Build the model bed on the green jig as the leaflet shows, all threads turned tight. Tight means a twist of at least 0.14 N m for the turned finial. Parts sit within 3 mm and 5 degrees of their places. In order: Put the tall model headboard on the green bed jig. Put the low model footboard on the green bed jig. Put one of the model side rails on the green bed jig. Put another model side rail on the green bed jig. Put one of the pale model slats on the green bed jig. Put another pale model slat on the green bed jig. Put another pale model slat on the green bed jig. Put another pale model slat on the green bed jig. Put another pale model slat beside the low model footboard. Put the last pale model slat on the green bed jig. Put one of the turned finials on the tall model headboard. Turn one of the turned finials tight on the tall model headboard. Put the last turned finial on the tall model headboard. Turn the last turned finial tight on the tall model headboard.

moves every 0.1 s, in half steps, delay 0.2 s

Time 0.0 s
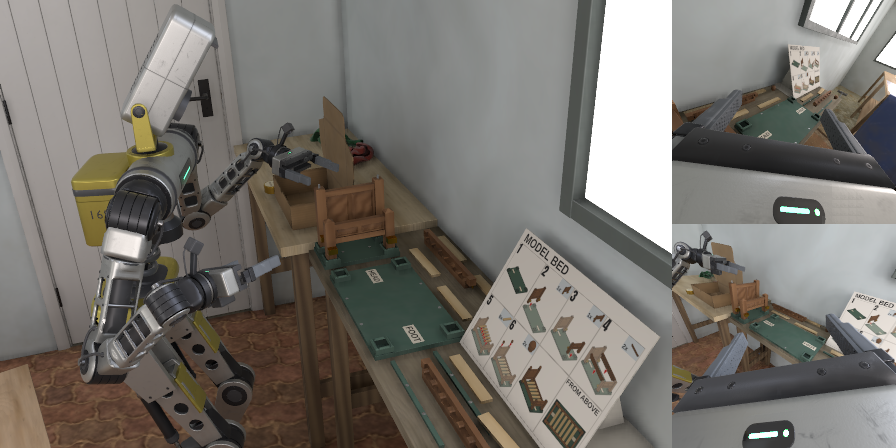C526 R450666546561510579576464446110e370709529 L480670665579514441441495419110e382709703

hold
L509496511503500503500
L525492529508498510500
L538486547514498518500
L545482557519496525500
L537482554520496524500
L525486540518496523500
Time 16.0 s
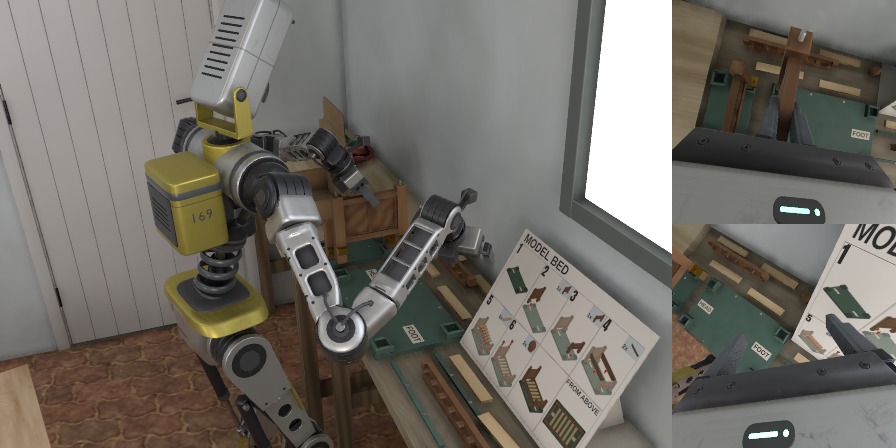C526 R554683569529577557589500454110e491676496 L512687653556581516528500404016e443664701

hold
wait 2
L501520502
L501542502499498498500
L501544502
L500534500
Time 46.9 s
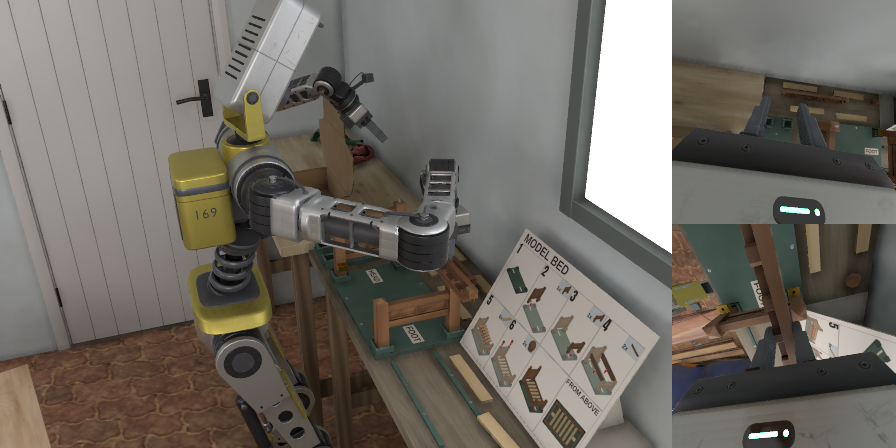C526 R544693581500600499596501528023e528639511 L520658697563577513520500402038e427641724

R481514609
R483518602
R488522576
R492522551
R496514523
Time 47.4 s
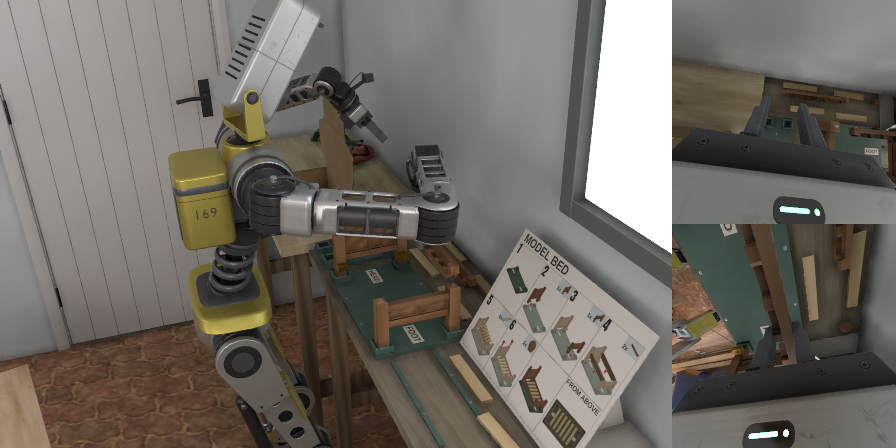C526 R539696611500600499596500528023e535642539 L520658697563577513520500402038e427641724

hold
hold
hold
R501508502
R500518504
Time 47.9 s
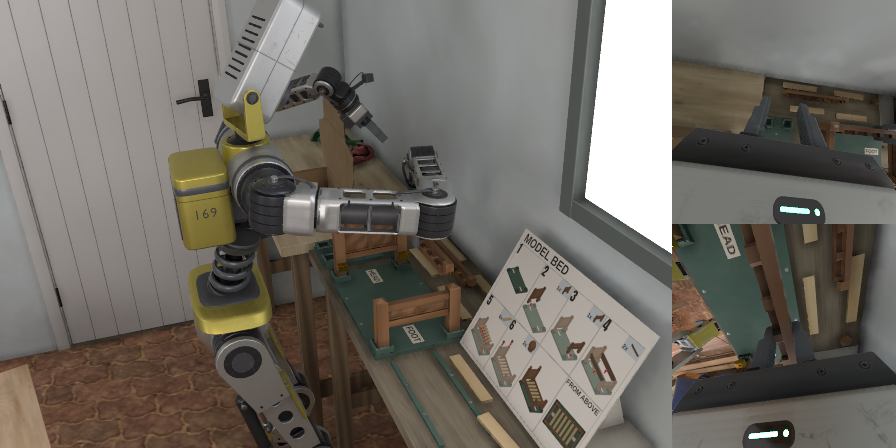C526 R538699617500600500596500528023e535644545 L520657697563576513520500402038e427641724

R498522505
R498522505
R497524503
R498526501
R500526500
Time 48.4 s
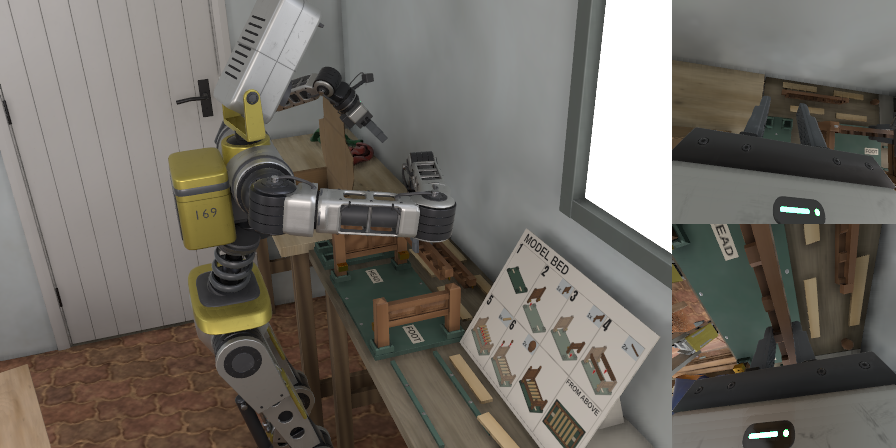C526 R538704618500600500596500528023e535646546 L520658697563577513520500402038e427641724

R500528500
R500534500
R500540500
R500542500
R500542500
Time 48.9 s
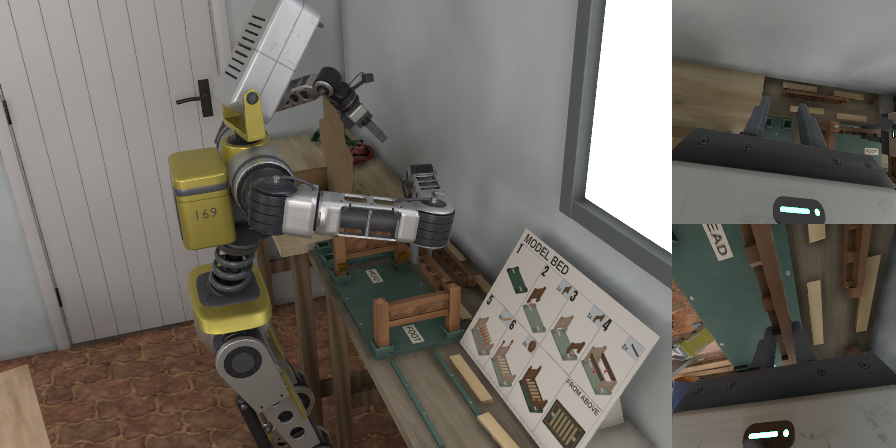C526 R538712618500600500596500528023e534650547 L520658697563576513520500402038e427641724

R500532500
R500522500
R500518500
R500518500
R500518500
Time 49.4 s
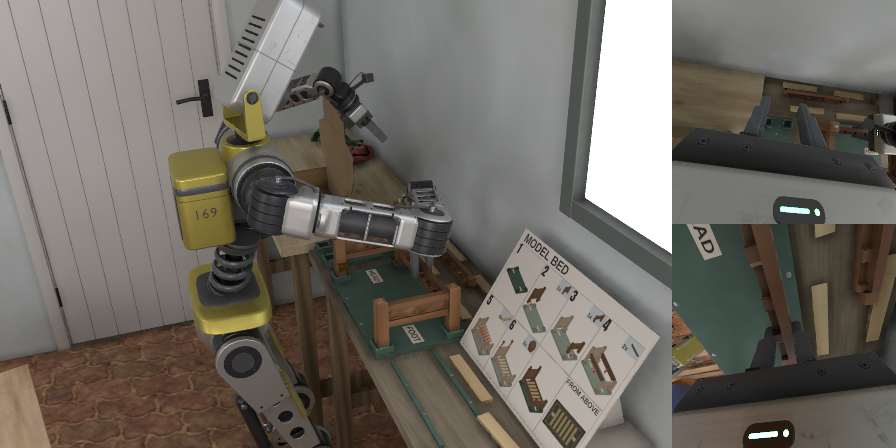C526 R538721618500600500596500528023e533654548 L520658697563577513520500402038e427641724

R500516500
R500510500
hold
hold
R500500500
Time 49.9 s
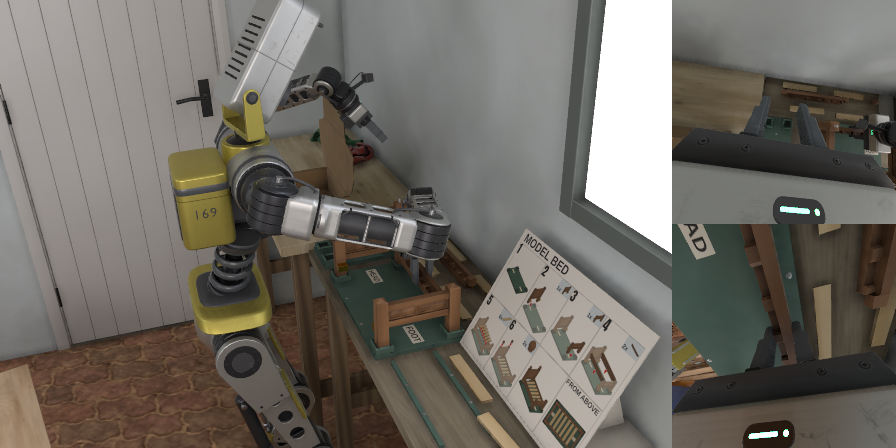C526 R538725618500600500596500528023e532656548 L520657697563576513520500402038e427641724

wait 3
R500500500500500500513
hold
hold
R500482500 L512508493500490504500
R500460500 L528518484497478510500
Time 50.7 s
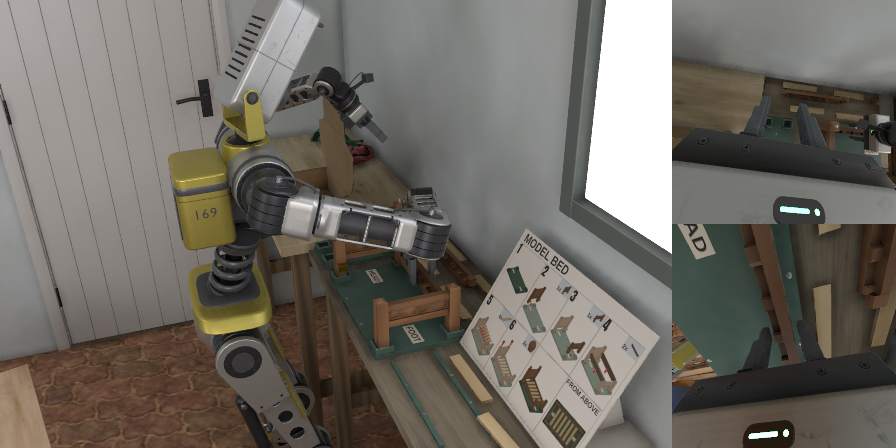C526 R538725618500600500596500528036e532656548 L520658697563577513520500402038e427641724

R505448496503508501500 L549540476494464513500
R506446489508518503500 L561560469492456518503
R517438478515532505500 L563574464492454518500
R527432465520542503500 L559582465491454516500e602534453
R533428459524548501500 L553588466491456515500e581522454
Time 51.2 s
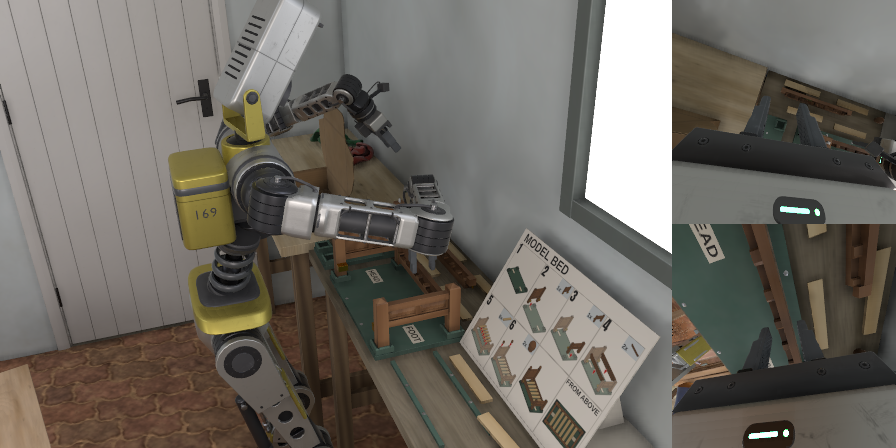C526 R538715617499600502598500522036e534652545 L529666692551583523543499410039e450650720

R534428456523550499500 L549590467490460513500e567514458
R537428453523550497500 L544590469487458512500e559520455
R539430452522550495500 L537588470485452510500
R541432451523550493500 L527580472483450511500
R543434450522550491500 L521566477480450510500
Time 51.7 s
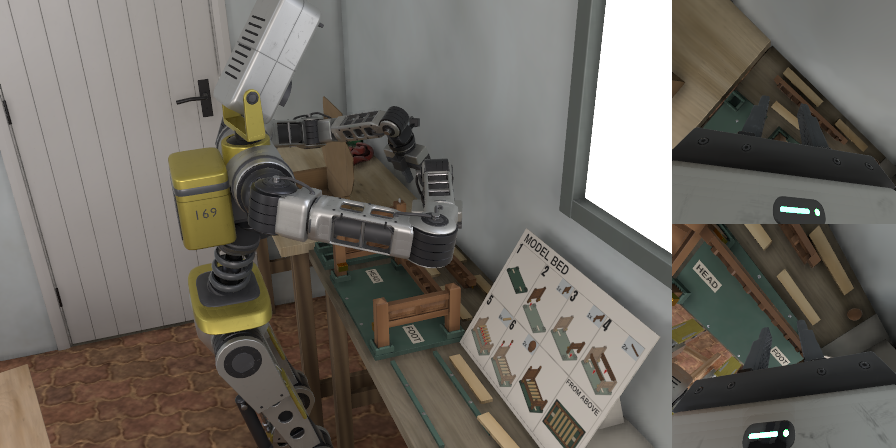C526 R547696606505597523598500479036e532646523 L543689683527591531575500434041e472656707

R544434448520550490500 L518554480479448506500
R545434445518550486500 L516546481479448506500
R546432443517550484500 L515542483478448505500
R546432443517550483500 L515540483477450503500
R546434443514548481500 L513538484478450498500
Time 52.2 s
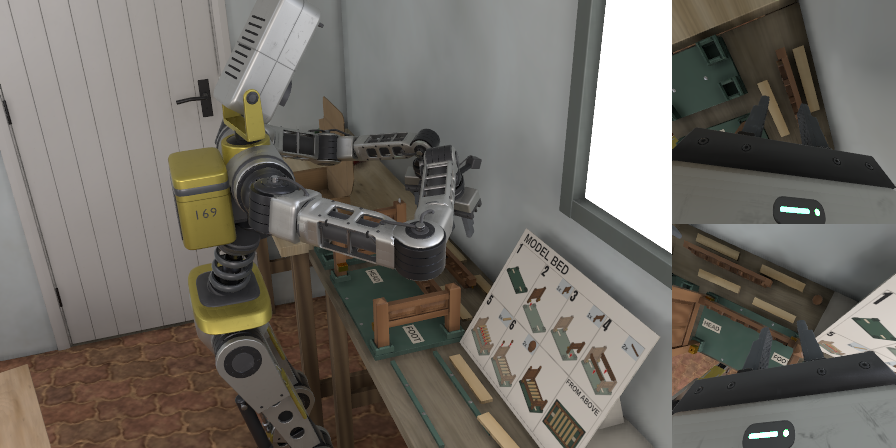C526 R558678592528590534577500436036e525641505 L549706676505598522597500477041e482664695

R544436443512548482500 L514538486480450497500
R537446453509540485500 L511532489483460496500
R527460465506528489500 L506524493488472496500
R514478481501516493500 L503514497493484499500
R505492491
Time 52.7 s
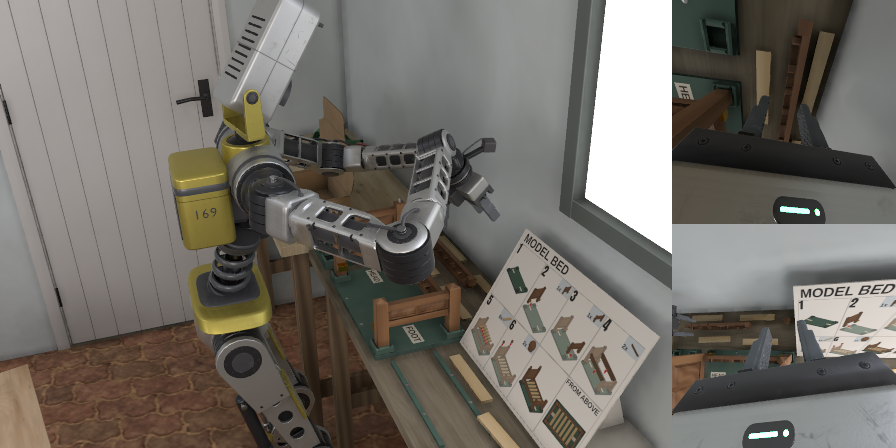C526 R570660577555579527543500410036e519636496 L553717672499600503598500522041e483669689

hold
L500500500
L500502500
L508518503
L517538506502502499500
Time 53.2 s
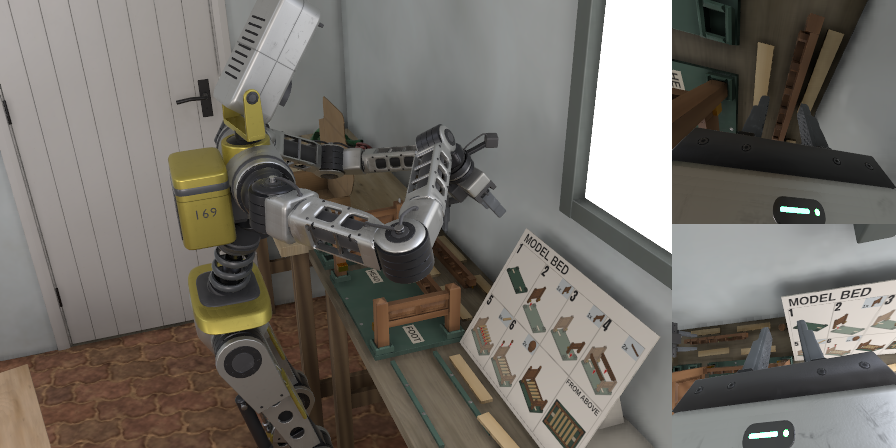C526 R572657575560577523536500407036e518636496 L553718672500600500596500529041e483670688

L517556506
L510566504
L505560502
L503546501
L501524502
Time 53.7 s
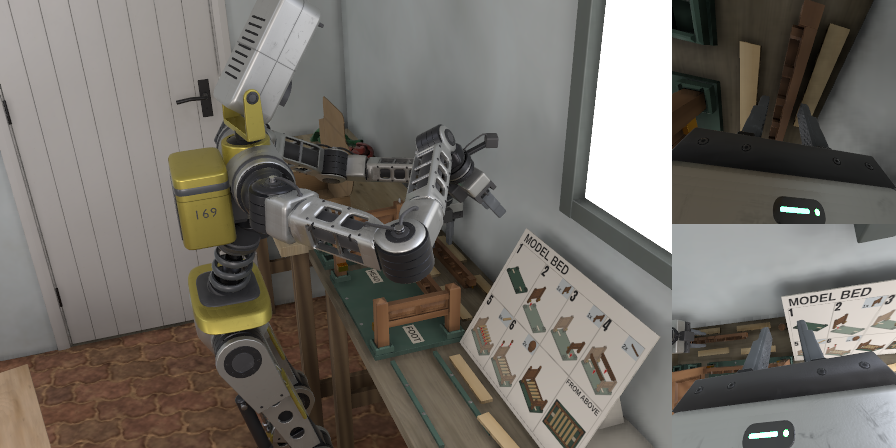C526 R572657575560577523537500407036e519636496 L556731673500600501596500528041e485671684

L500510500
hold
L500500500500502500460
hold
L500498500500500500500
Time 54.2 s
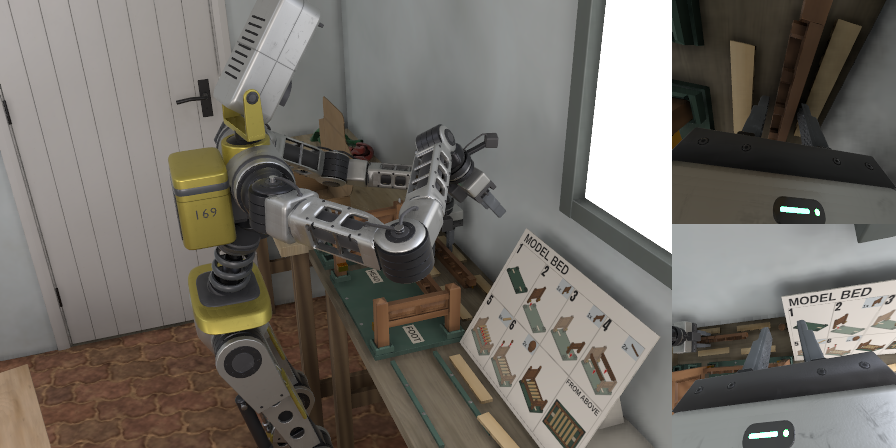C526 R572657575560577523537500407036e519636496 L556736673500600501596500528040e485673682

hold
L500498500
L497484499
L495464498
L493454499
L493456499
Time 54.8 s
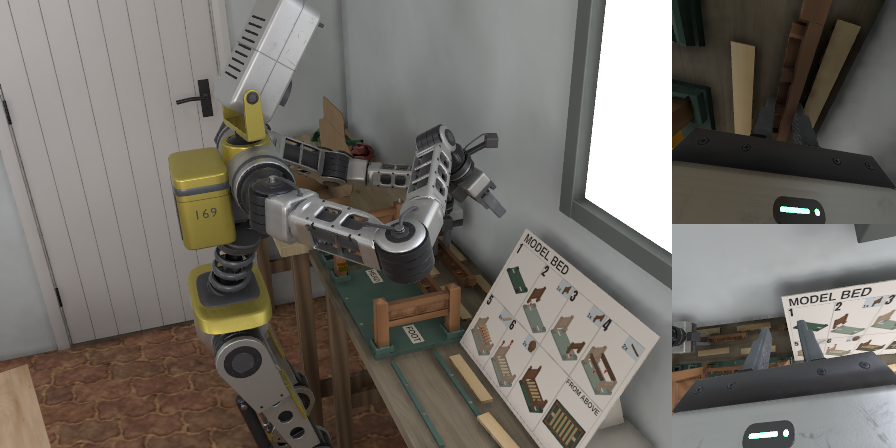C526 R572657575560577523537500407036e519636496 L556735673500600501596500527023e485673683

L497472497
L500488500
hold
hold
L497476488500510500500
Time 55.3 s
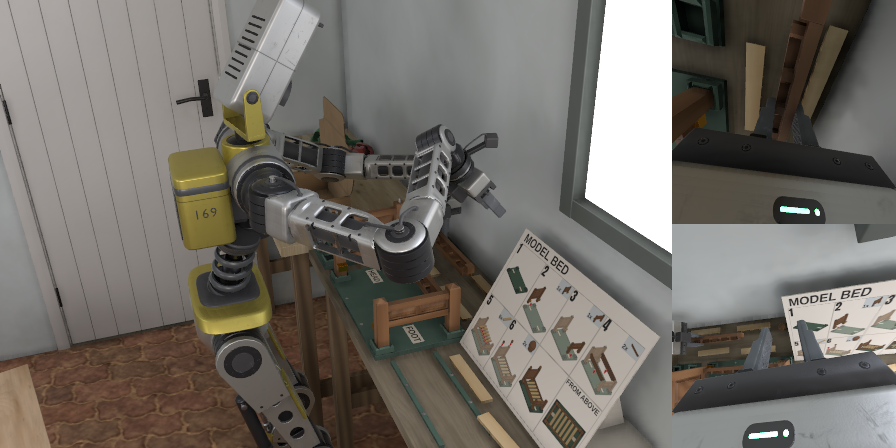C526 R572657575560577523537500407036e519636496 L555726673500600501596500527023e484671686

L496450474500522500500
L494430457499538498500
L489424446498548501500
L488432442500554500500
L486446443500556500500
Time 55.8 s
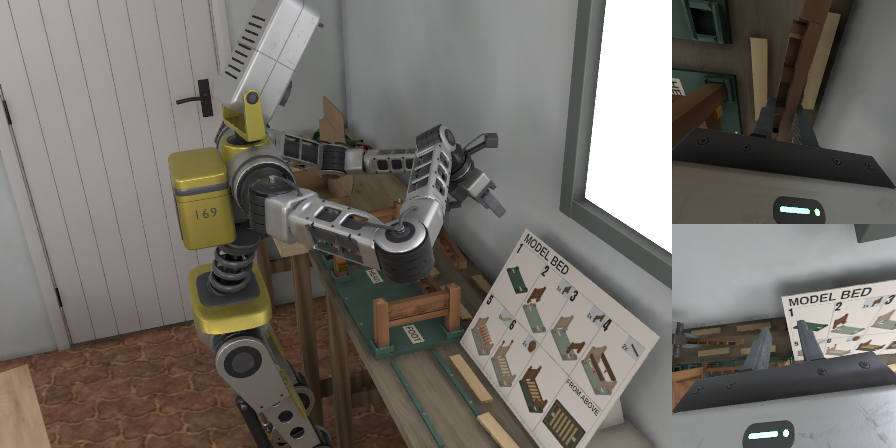C526 R572657575560577523537500407036e519636496 L554717667501600501599499512023e485669687

L482460445498558501500
L481470447498556501500e510484498
L479482448500556500500e510484498
L480486450500556500500e508478503
L480490450498556501500e511476500
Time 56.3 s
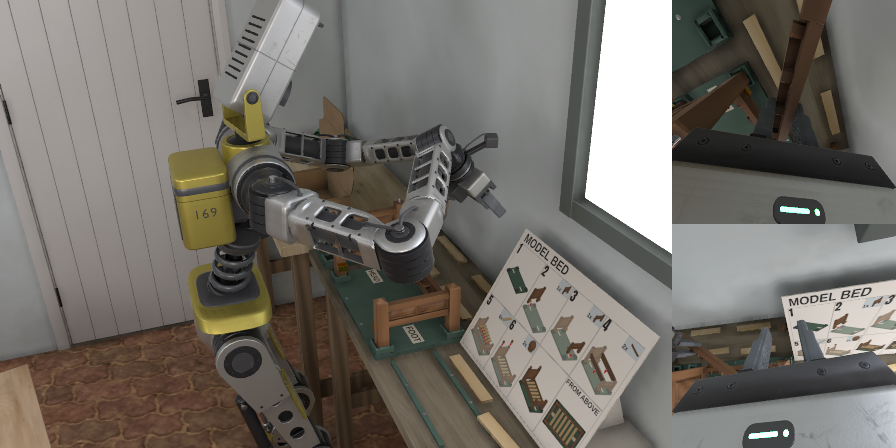C526 R572657575560577523537500407036e519636496 L550704653501600500592499460023e488664687

L479494453498556501500e509484496
L476496451500556500500
L474496452500556500500
L474494452499556503500
L474492450498556501500e511486491
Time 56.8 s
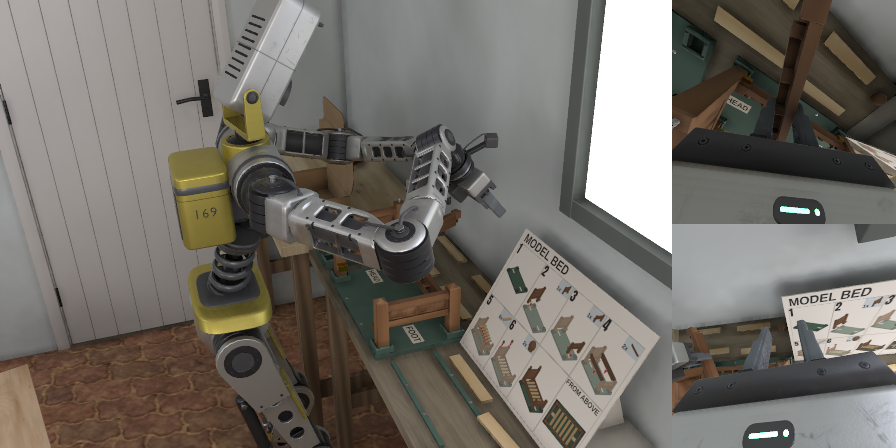C526 R572657575560577523537500407036e519636496 L544702641501600500563499422023e490660686

L469490450500556500500e514476492
L465488451500556500500e513480490
L460486449498556501500
L454486445498556501500
L449486443500556500500e515476483
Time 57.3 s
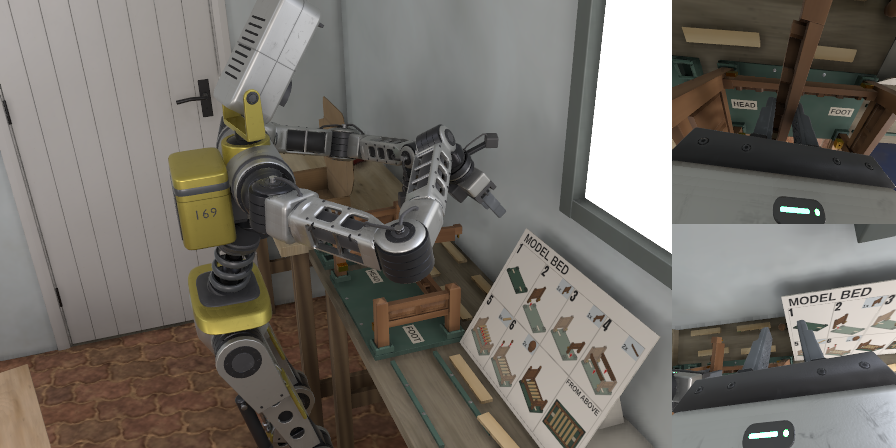C526 R572657575560577523537500407036e519636496 L536699626501600500509500400023e493656684

L445488443501556502500e518470480
L441490444501556502500e516484474
L436492444500556500500
L438494447500556500500
L443496450501556502500
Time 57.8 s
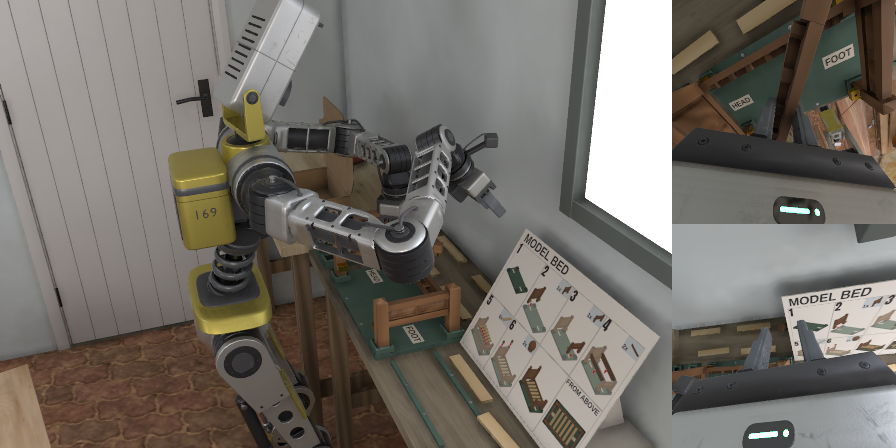C526 R572657575560577523537500407036e519636496 L521696611500600500457500410023e497652678

L450500456501556502500
L457504463500556500500
L468506474498548501500
L478506483498540501500
L487506490500532500500
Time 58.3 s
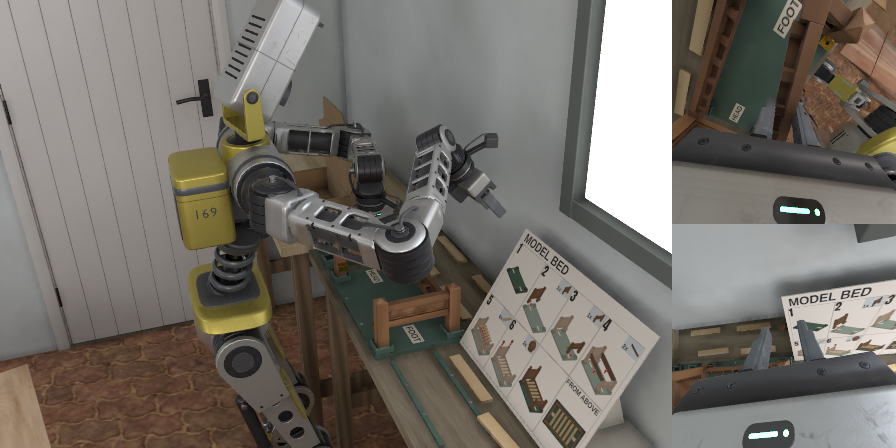C526 R572657575560577523537500407036e519636496 L507696598500600500417500444023e500651670

L493506494500524500500
L499504496501516502500
L500504500501512502500
hold
hold
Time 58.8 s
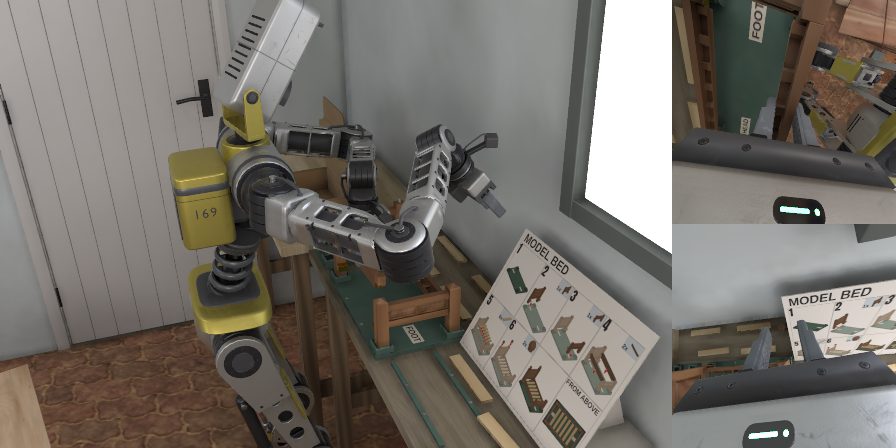C526 R572657575560577523537500407036e519636496 L503698596499600499405499469023e500651667

hold
L499508503502500499500
L498518505
L498524505
L500524504
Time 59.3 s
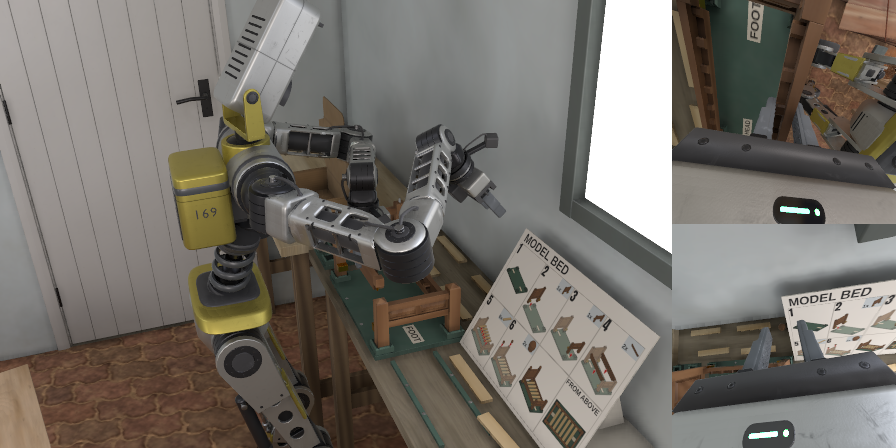C526 R572657575560577523537500407036e518636496 L503699596499600500404499472023e500651668

L499524503
L501526502
L500526500
L500528500
L500534500499500498500
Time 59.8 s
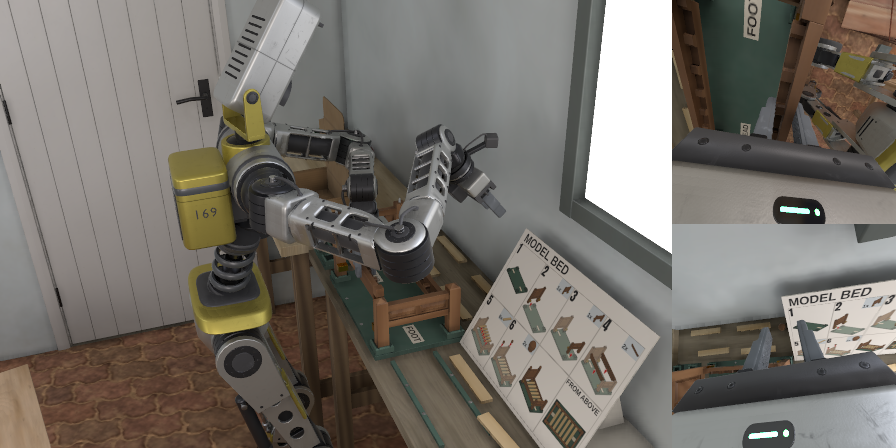C526 R572657575560577523537500407036e518636496 L503706597499600500404499472023e499655669

L500540500
L500542500
L500540500
L500532500
L500524500
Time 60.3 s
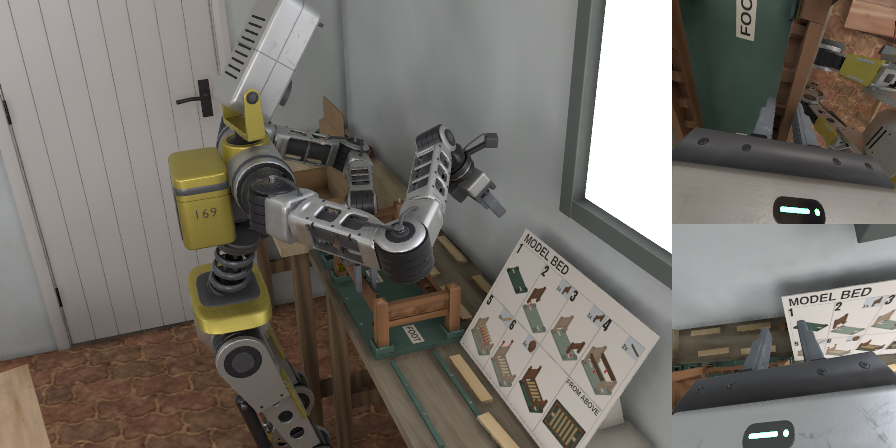C526 R572657575560577523537500407036e518636496 L503717597500600500404500472023e497659669

L500518500
L500518500
L500518500
L500516500
L500510500
